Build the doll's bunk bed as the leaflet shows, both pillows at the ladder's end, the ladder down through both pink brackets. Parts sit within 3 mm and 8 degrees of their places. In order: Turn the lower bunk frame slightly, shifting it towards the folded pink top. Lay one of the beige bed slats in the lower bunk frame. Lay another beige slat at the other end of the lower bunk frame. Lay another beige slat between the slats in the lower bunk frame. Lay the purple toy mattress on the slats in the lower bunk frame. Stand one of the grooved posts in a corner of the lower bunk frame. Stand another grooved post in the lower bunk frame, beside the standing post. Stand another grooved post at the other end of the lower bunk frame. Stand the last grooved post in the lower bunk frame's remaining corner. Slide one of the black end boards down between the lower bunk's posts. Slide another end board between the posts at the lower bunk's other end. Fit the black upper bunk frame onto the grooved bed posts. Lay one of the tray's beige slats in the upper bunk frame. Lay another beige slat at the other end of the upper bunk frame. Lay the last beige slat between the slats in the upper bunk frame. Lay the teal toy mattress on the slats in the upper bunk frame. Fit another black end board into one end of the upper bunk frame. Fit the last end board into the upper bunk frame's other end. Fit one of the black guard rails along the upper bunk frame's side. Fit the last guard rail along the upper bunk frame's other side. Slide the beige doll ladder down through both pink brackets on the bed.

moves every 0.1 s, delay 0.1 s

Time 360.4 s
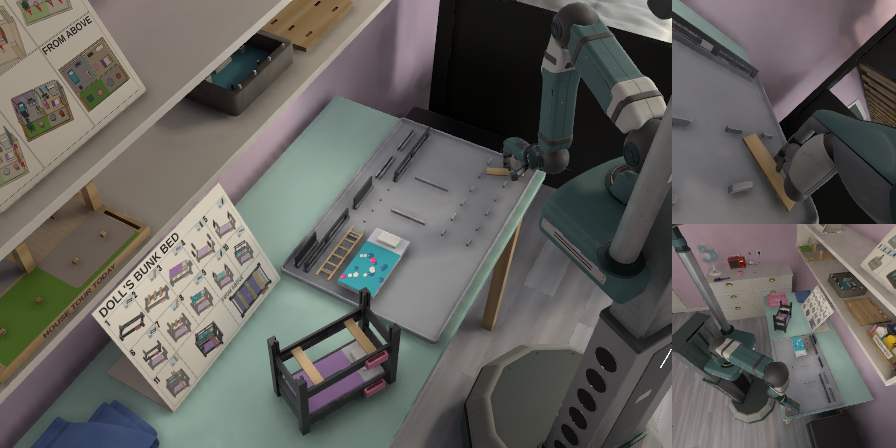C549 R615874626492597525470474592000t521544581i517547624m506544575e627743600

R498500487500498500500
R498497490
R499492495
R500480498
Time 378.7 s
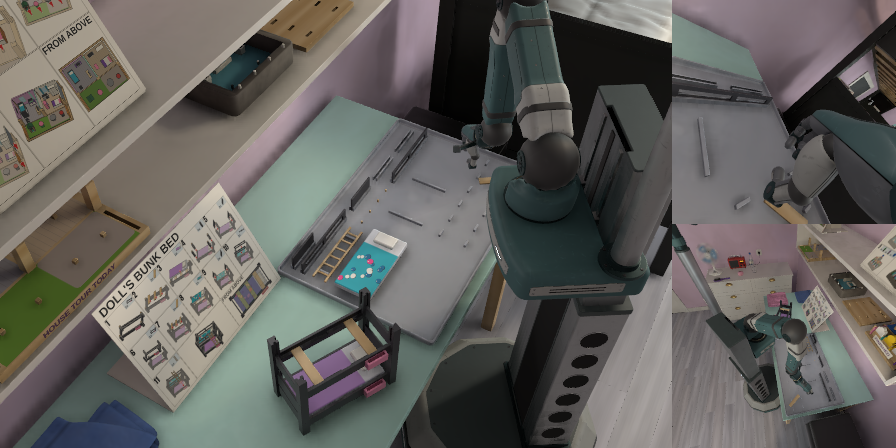C549 R591857618499600503496497600020t517522606i517571607m506544574e598717587

R541517497498511500500
R529527498499508500500
R516534499
R507533499
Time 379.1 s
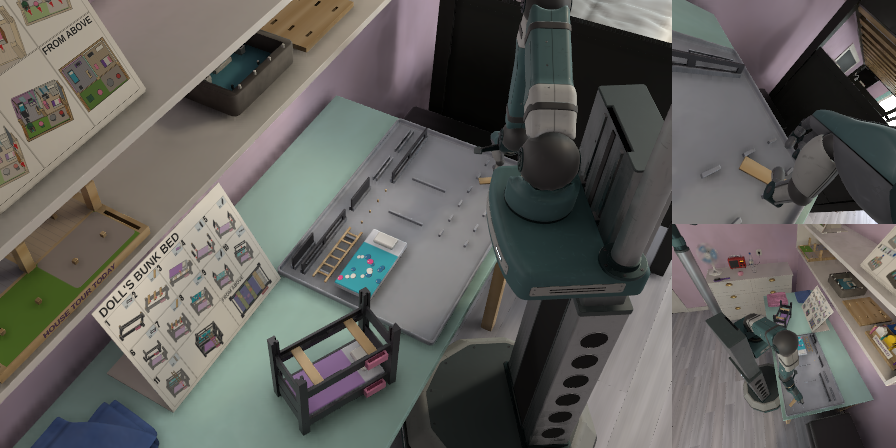C549 R606865617499600500510500599020t517522606i517571607m506544574e608727592

R502521499
R501507500
hold
hold
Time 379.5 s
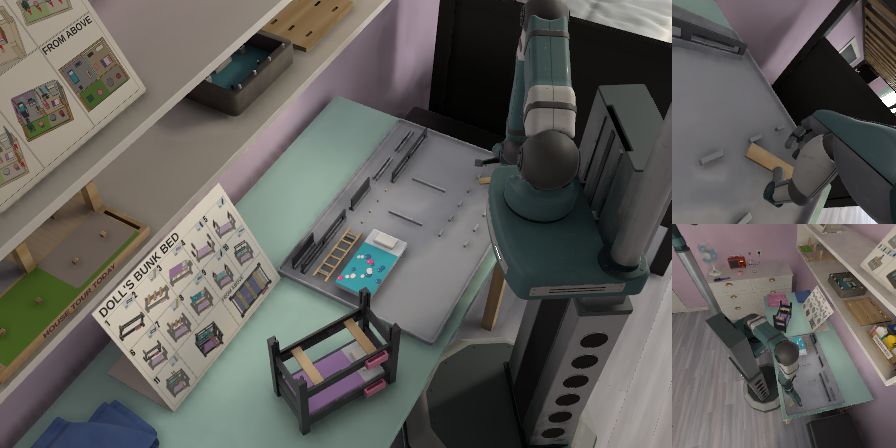C549 R606873616500600500510500599020t517522606i517571607m506544574e608732594

hold
hold
R501507499
R501513499
R500513500500500500500
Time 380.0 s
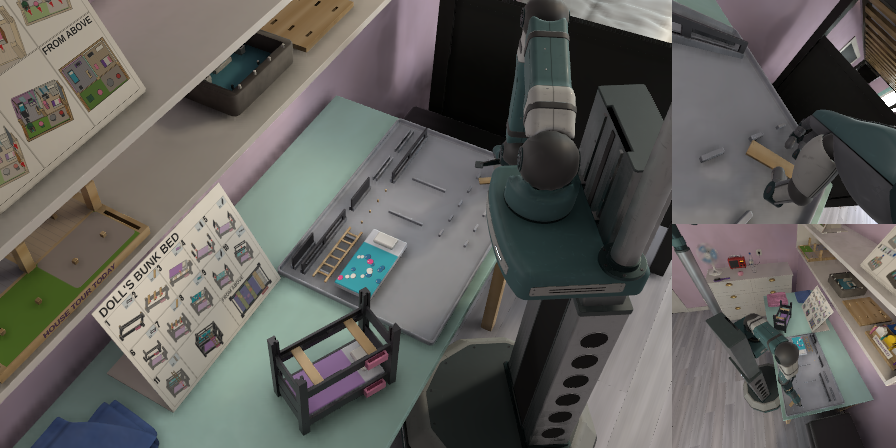C549 R607876616500600500510500599020t517522606i517571607m506544574e608735595

R500510500
R500506500
hold
hold
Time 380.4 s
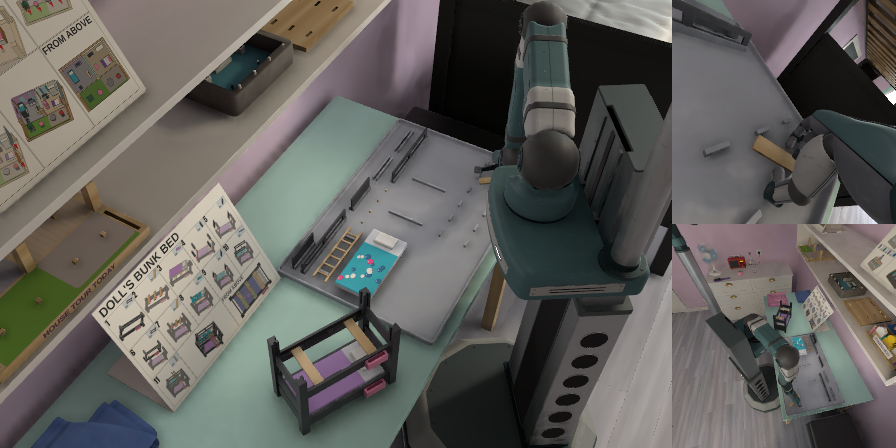C549 R607878616500600500510500599020t517522606i517571607m506544574e609738595

Rt500505500i500495500
hold
Rt501504500
Rt501502500i501495500
hold
